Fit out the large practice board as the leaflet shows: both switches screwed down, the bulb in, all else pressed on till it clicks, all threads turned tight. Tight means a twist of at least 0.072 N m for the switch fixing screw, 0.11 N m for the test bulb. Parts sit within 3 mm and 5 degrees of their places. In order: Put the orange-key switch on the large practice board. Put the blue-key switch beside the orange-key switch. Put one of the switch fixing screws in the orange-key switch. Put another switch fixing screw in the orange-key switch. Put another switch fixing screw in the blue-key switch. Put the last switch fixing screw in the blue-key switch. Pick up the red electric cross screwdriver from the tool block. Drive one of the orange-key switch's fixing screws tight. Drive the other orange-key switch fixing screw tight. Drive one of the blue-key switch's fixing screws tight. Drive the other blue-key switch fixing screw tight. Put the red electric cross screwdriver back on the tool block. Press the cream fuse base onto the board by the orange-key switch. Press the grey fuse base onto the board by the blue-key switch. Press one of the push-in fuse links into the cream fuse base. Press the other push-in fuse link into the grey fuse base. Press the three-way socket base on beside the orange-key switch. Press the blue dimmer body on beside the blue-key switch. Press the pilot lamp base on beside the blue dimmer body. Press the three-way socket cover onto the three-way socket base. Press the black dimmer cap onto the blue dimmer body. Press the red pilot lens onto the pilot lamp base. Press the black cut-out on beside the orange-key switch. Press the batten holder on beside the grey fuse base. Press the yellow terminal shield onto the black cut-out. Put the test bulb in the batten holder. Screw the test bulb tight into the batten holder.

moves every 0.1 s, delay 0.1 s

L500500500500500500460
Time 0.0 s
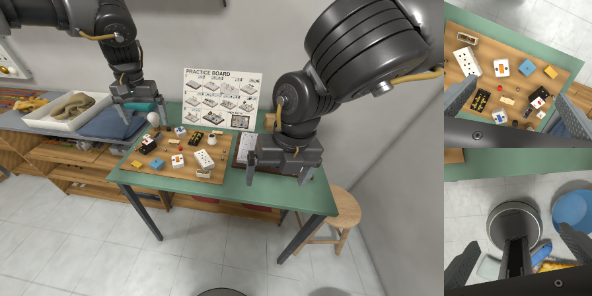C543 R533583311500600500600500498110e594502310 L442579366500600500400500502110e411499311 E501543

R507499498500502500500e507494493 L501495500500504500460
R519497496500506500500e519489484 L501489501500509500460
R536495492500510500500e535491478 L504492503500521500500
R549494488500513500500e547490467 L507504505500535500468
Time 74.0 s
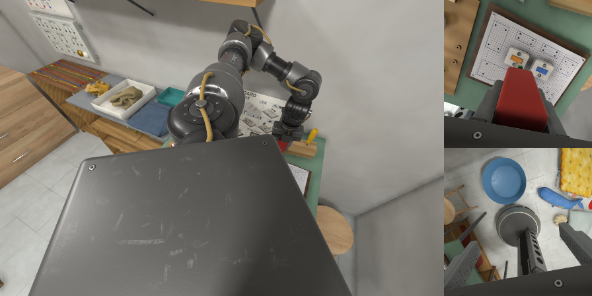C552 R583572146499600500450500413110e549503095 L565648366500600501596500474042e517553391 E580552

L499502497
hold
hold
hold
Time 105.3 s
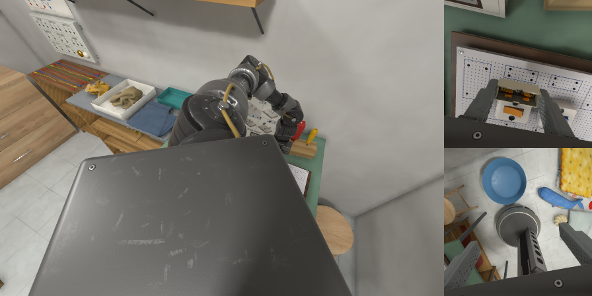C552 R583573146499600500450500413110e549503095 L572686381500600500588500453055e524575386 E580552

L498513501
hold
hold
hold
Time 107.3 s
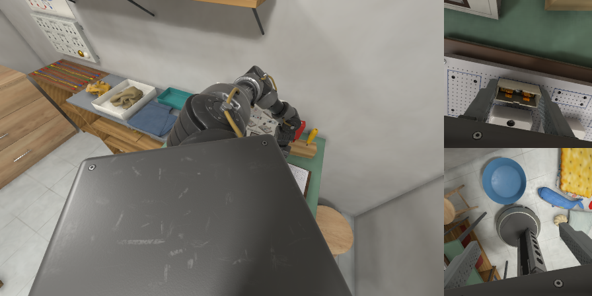C552 R583573146500600500450500413110e549503095 L573694382500600500588500453055e529582383 E580552

hold
hold
hold
L500500500
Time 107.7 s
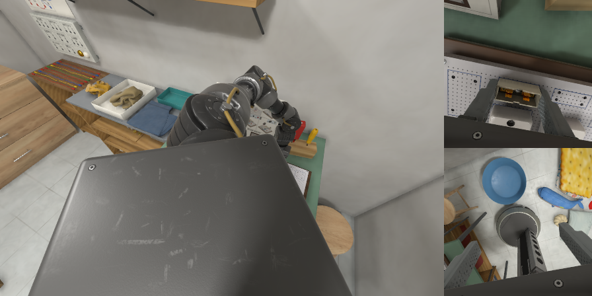C552 R583573146500600500450500413110e549503095 L573695382500600501588500453055e529582383 E580552

L500499500
hold
hold
hold
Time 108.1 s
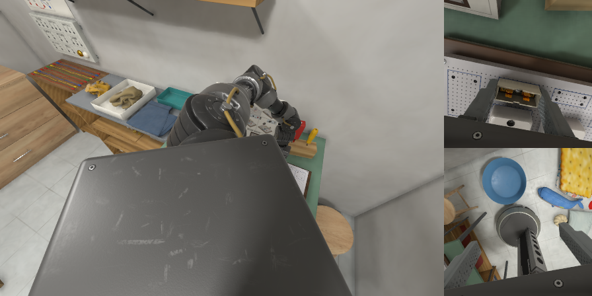C552 R583572146499600500450500413110e549503095 L572694381500600500588500453055e528581382 E580552

L500499500500500500510
L500499500500500500507
hold
hold
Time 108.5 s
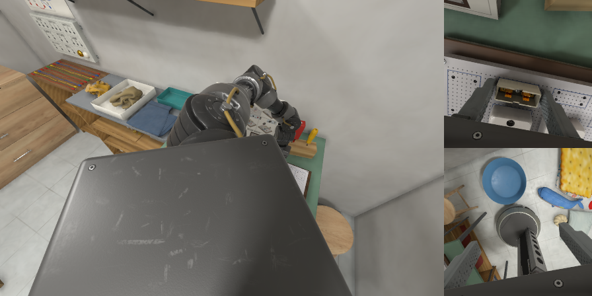C552 R583572146499600500450500413110e549503095 L572694381500600501588500453062e528581382 E580552

L500493500
L500481500
L491472506
L475470517
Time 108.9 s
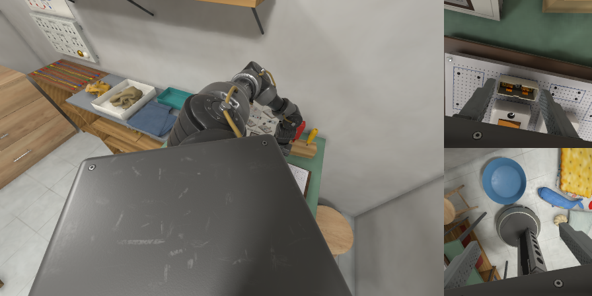C552 R583573146499600500450500413110e549503095 L572689381501600501588500453062e527579384 E580552

L460475527
L450485533
L446494536
L445498537
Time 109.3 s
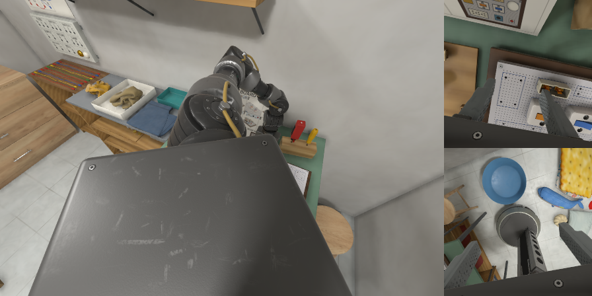C552 R583573146499600500450500413110e549503095 L555680393500600501588500453062e512570390 E580552

L446498536
L446498537
L445498537
L445498537
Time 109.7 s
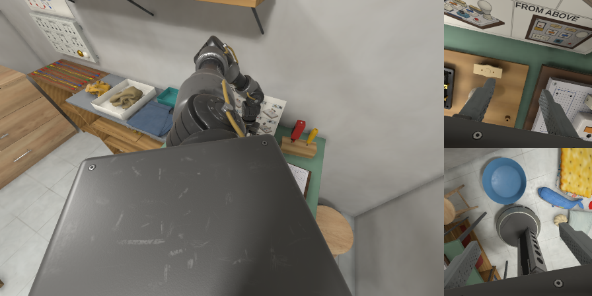C552 R583573146499600500450500413110e549503095 L532680409500600500588500453062e495564393 E580552

L448498535
L453499532
L462499526
L474499518
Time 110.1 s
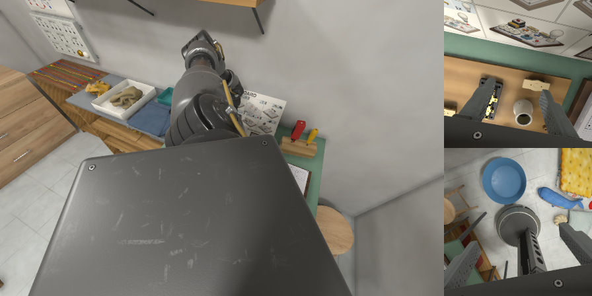C552 R583572146500600500450500413110e549503095 L511679423500600500588500453062e487560392 E580552

L485499510
hold
hold
hold
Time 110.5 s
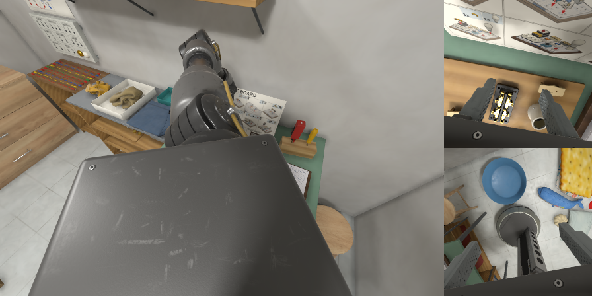C552 R583573146499600500450500413110e549503095 L506679427500600500588500453062e485560392 E580552

B500500504
L500500500 B500500517
B500500535
R500500501 L497500501 B500500551
R500500502 B500500562
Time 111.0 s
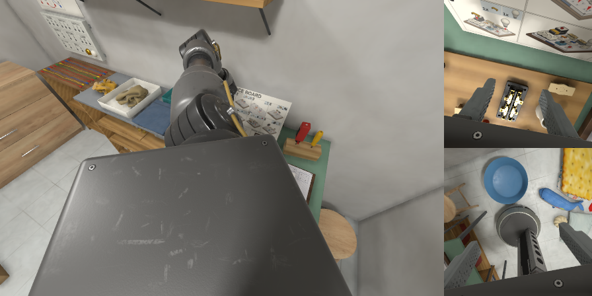C552 R583573146499600500450500413110e549503095 L506679427500600501588500453062e485560393 E580552

L498501501 B500500567
R500499501 B500500565
B500500557
B500500545
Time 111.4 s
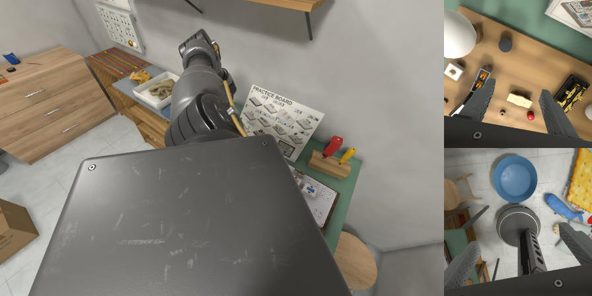C552 R583573146499600500450500413110e549503095 L505679427500600500588500453062e484559392 E580552

B500500529
L501499499
R499501498 L503499499
hold
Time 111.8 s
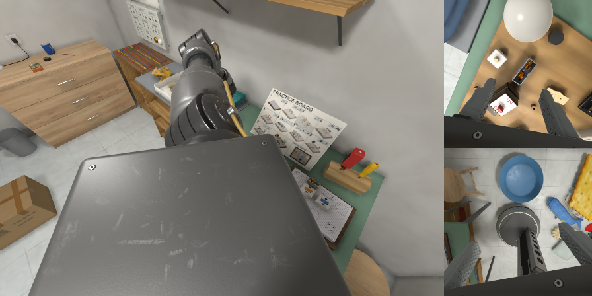C552 R583572147499600500450500413110e549502095 L505679427500600500588500453062e485559392 E580552

R500500499
hold
hold
L500489500
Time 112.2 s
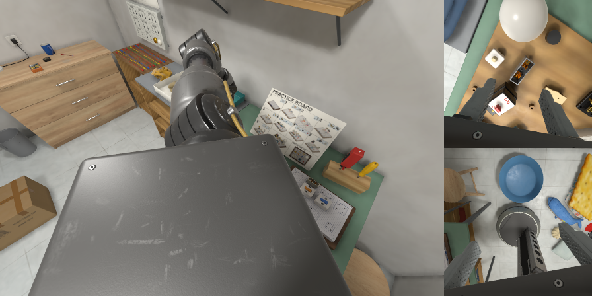C552 R583573146499600500450500413110e549503095 L506679427500600501588500453062e485560393 E580552

L500474500
L500456500
L500447499
L499444500
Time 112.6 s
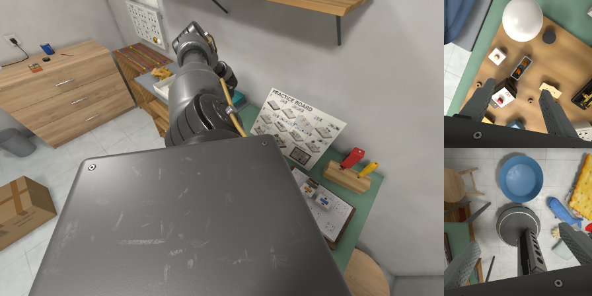C552 R583573146499600500450500413110e549503095 L506669427500600501588500453062e479553392 E580552

L499451500
L500463500
L501476500
L501489500
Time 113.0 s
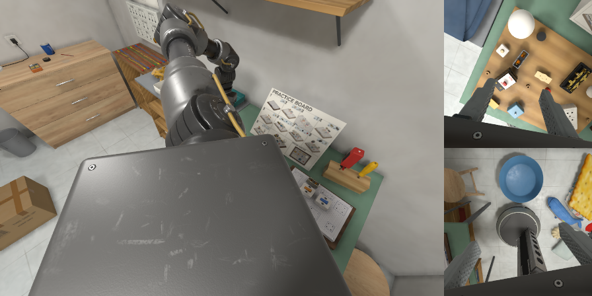C552 R583573146500600500450500413110e549503095 L506648427500600501588500453062e470544390 E580552

L500497500
hold
hold
hold
hold
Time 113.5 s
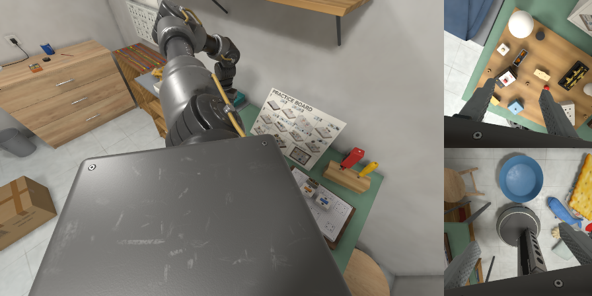C552 R583573146499600500450500413110e549503095 L506646427500600501588500453062e469543389 E580552

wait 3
L502501499
L510505493499500499500
L525513483497501499500e509513504
L543520469495503498500e520520506
L562523456494504497500e530524507
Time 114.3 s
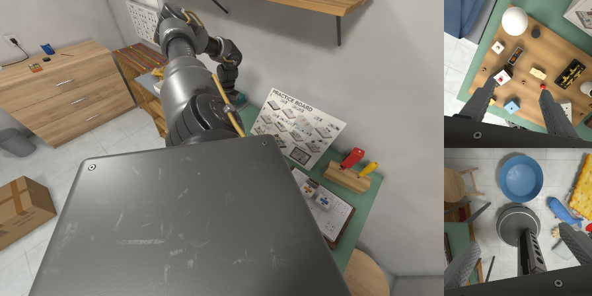C552 R583572146500600500450500413110e549503095 L510648424501600499588498453062e471545390 E580552

L574522443493505497500
L584518431493506496500
L586511420494508497500e555523504
L579502413496510498500e562516500
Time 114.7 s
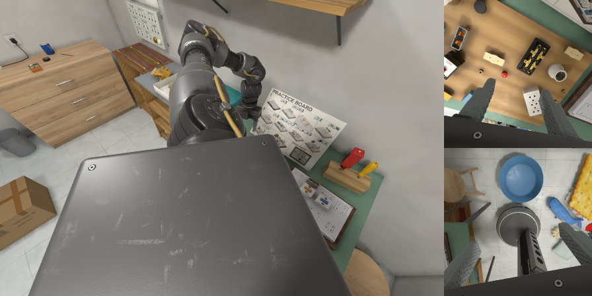C552 R583572146499600500450500413110e549503095 L540657401505599489584490447062e486555393 E580552

L566492412498511500500e566505496
L547488417500512502500e566497492
L531484430504512503500e560488489
L519482445506510502500e555485486
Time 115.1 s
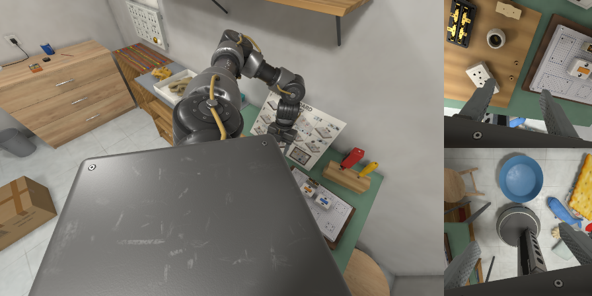C552 R583573146499600500450500413110e549503095 L567656365503599485575488435062e513559391 E580552

L512481459508509501500e546480486
Re499500500 L507483472508508500500e538480486
L504486482506506500500e527482488
L502490490504503500500
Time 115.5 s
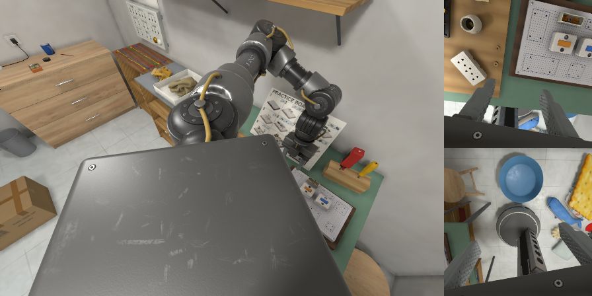C552 R583572146499600500450500413110e549502095 L574648347500600496565497424062e533551386 E580552

L501495496
L500499499
L500500500500501500500
hold
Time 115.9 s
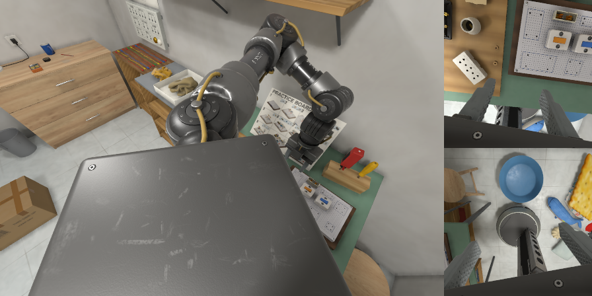C552 R583573146499600500450500413110e549502095 L574646344500600500564500423062e538548383 E580552

L500500500
L498495503500500500471
L493486508
L484488520
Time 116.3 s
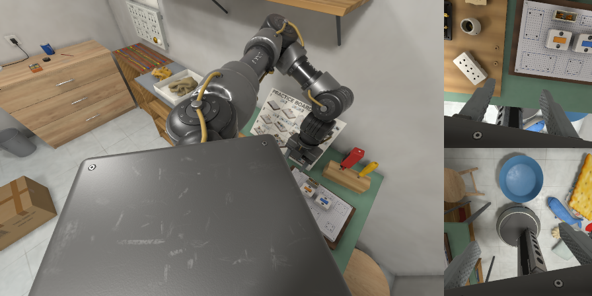C552 R583573146499600500450500413110e549502095 L574645344500600500563500422062e537548384 E580552

L470501536
L461515547500500501500
L458523551
L460526550
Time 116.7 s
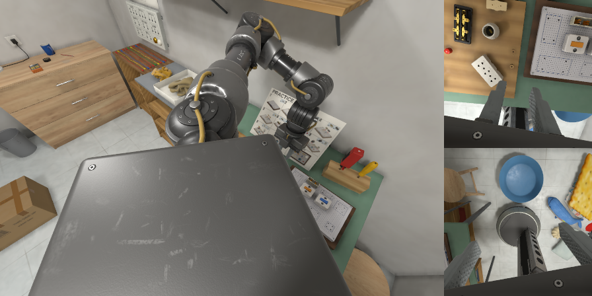C552 R583573146499600500450500413110e549503095 L563644357500600500563500422033e520549390 E580552

L461527548
L460527549
L460526549
L460526549
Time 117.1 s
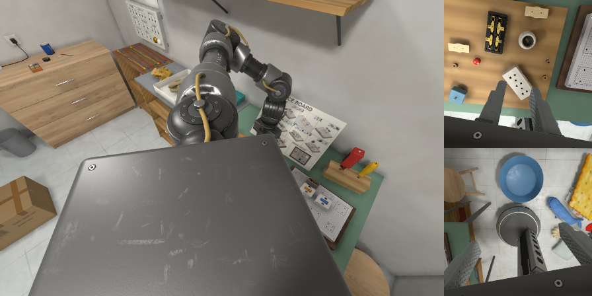C552 R583573146499600500450500413110e549503095 L547656378499600500563500422033e498554393 E580552

L460526549
L460526549
L461527550
L461527549
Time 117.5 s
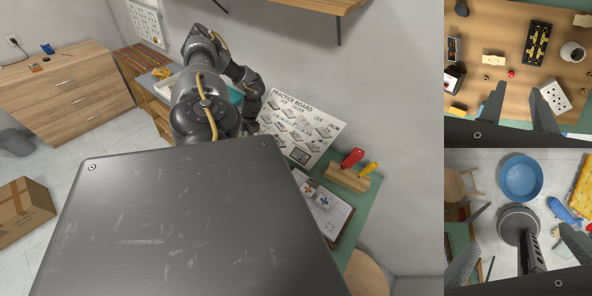C552 R583572146500600500450500413110e549503095 L530667399500600500563500422033e485556393 E580552

L462527548
L465529544
L469533538e520520499
L479533527e519526498
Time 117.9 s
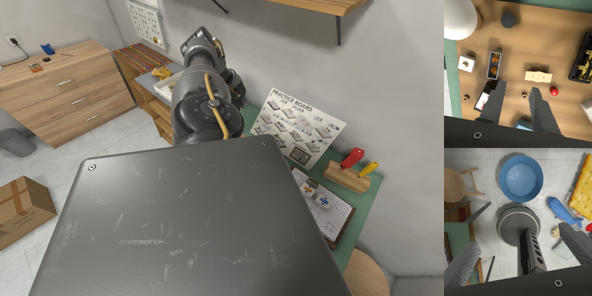C552 R583573146500600500450500413110e549503095 L514679419500600500563500422033e487559393 E580552

L488529514
L497519504
hold
L500502498
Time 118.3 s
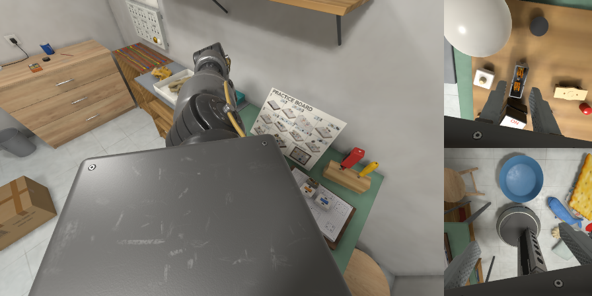C552 R583572146499600500450500413110e549502095 L507690427500600500563500422033e494568392 E580552

hold
hold
L501507500
L500515500500499500500
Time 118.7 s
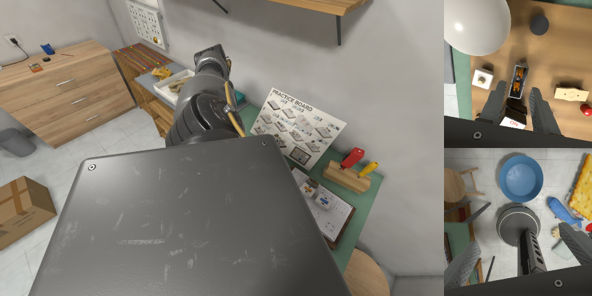C552 R583572146500600500450500413110e549502095 L508691427500600500563500422033e494568392 E580552

L500519499
L500518500
L501514500
L500510500
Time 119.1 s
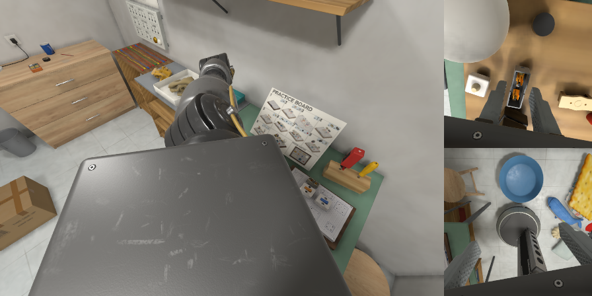C552 R583572146499600500450500413110e549502095 L507698426500600500563500423033e498575390 E580552

hold
hold
L500500500
L500500500500500500467
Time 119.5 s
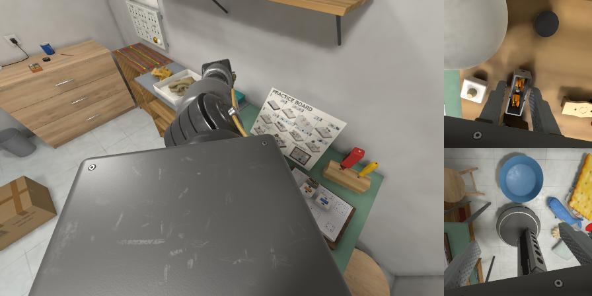C552 R583572146499600500450500413110e549502095 L508700426500600500563500423033e499578390 E580552

hold
hold
hold
hold
hold
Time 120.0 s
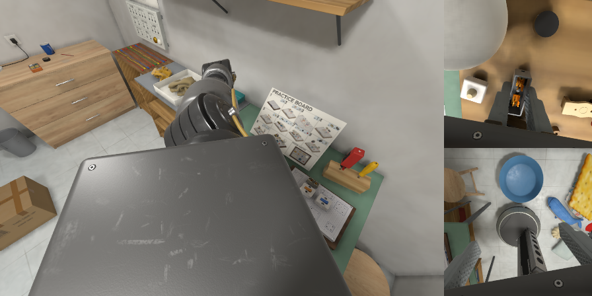C552 R583572146499600500450500413110e549502095 L508700426500600500563500423020e499578389 E580552

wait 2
L500487499
L503474497500501500500
L517468487500506500500
L533471474500511500500
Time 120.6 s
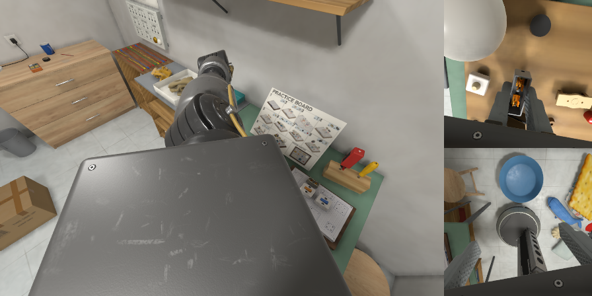C552 R583572146499600500450500413110e549502095 L509694425500600501562501422020e496572391 E580552

L545480465499515501500
L550489462499517501500
L552495461499518500500
L552496461500519500500
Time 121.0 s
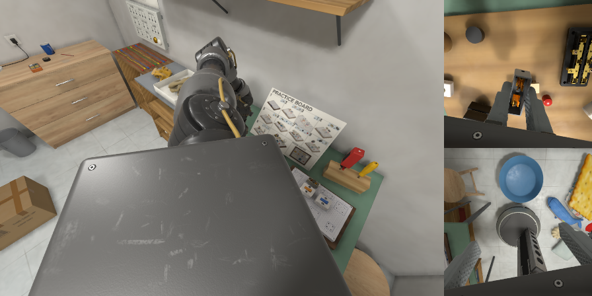C552 R583572146499600500450500413110e549502095 L527686411500600500544501410020e497565393 E580552

L551496461500518500500e531502497
L552496460500518500500e536504495
L551496460500518500500e538504494
L551496461500517500500e542505491
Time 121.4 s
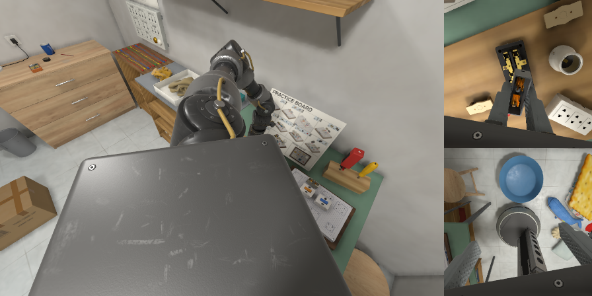C552 R583573146500600500450500414110e549503095 L549685395500600501518501402020e509566391 E580552

L552495461500517500500
L551496461499517500500
L551497460500518500500
L551496461500518500500
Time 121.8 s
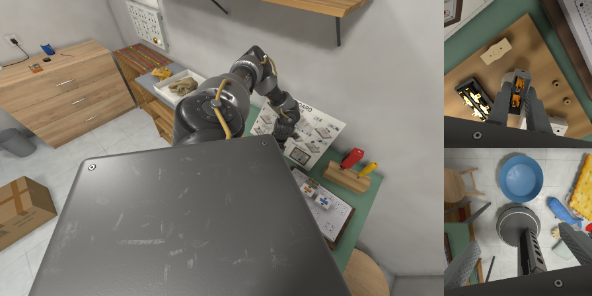C552 R583573146499600500450500414110e549503095 L570684378500600500493500400020e526569386 E580552

L551496461500518500500
L551495461500518500500
L550495461500517500500
L551496461500517500500
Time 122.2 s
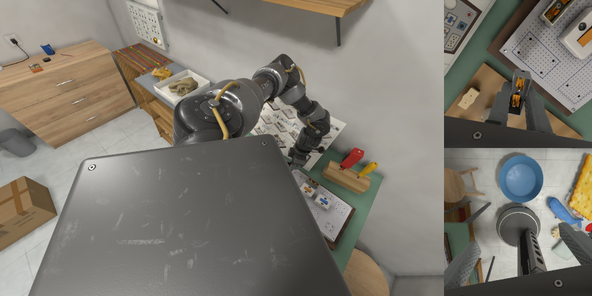C552 R583573146500600500450500413110e549503095 L592682362500600500467500406020e546571377 E580552

L551496461500518500500
L551496460500518500500e545499455
L551498461501518500500
L550501462501517499500
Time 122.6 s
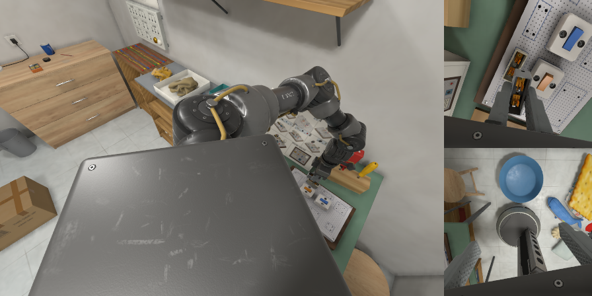C552 R583573146499600500450500413110e549502095 L613680345499600500444500417020e565571360 E580552

L542512467500514499500
L531525476500511500500
L517528487
L506522496500502499500
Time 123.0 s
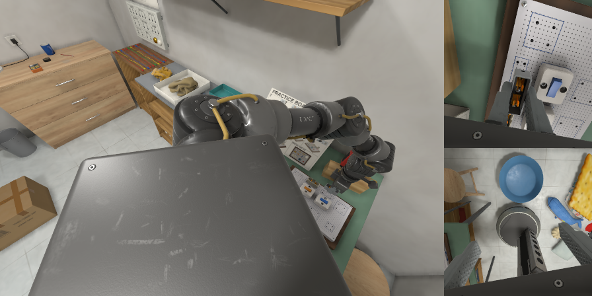C552 R583573146499600500450500413110e549502095 L629686333499600500429499430020e578578336 E580552

L499513502
hold
hold
hold
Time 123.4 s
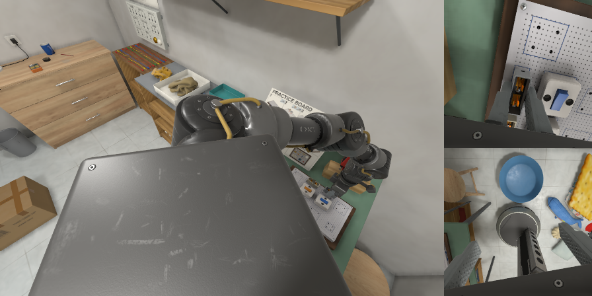C552 R583573146500600500450500413110e549503095 L630691333500600500429500430020e579584330 E580552

hold
L500502500
L499504501500501500500
L498506501
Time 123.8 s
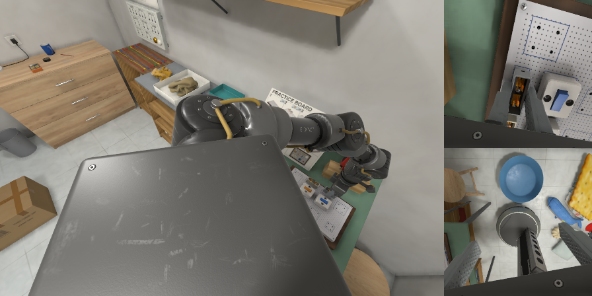C552 R583573146499600500450500413110e549503095 L630691333500600500429500430020e579584330 E580552

L499506501
L500505500
L501505499
L500505499
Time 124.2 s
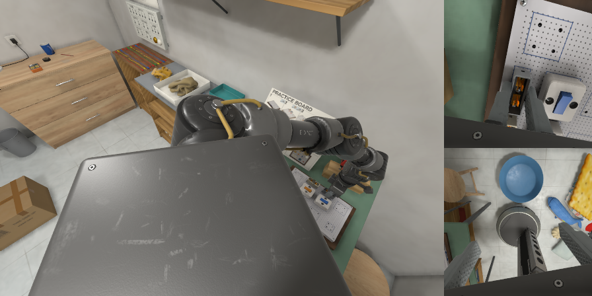C552 R583573146499600500450500413110e549503095 L629694333500600500428500430020e579586328 E580552

L500505500
L500505500
L499507500
L499510500
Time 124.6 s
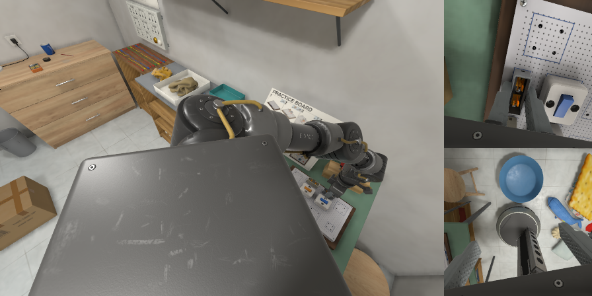C552 R583573146500600500450500413110e549503095 L630695333500600500428501430020e579588326 E580552

L499512500
L499514500
L501501501
hold
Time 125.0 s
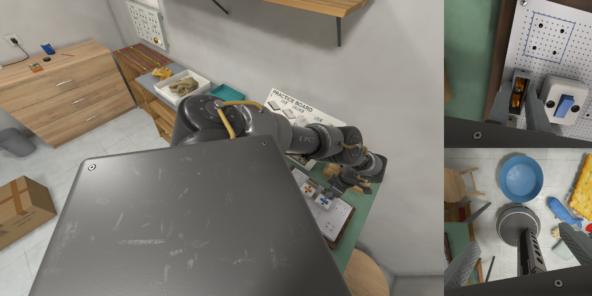C552 R583573147500600500450500413110e550503096 L631695334500600500428501430020e580590325 E580552

hold
hold
hold
hold
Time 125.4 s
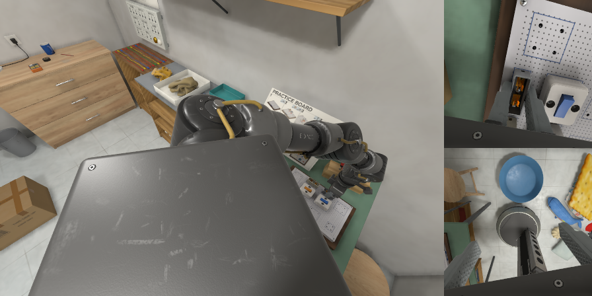C552 R583573146500600500450500413110e549503095 L630695333500600500428500430020e579588326 E580552

L500499500
L500498500
hold
hold
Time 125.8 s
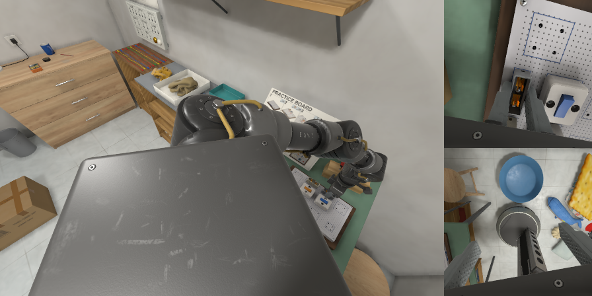C552 R583573146499600500450500413110e548503095 L629695333500600500428500430020e578588326 E580552

hold
hold
L500500500
hold
